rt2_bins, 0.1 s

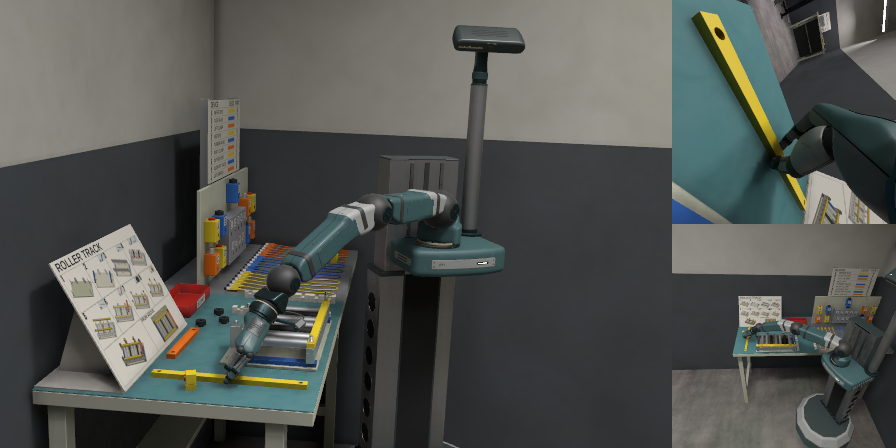R 496 -700 14, -18 -46 -87, 91 -42 3, 4, tips 13 33 125, 15 61 125, 7 44 67. Base. Camera 1890 -960 628, -93 32 -19, 32 95 4

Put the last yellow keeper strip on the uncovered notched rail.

0 128 128 128 128 128 128 255 128 128 128 128 128 128 128 128 128 128 128 128
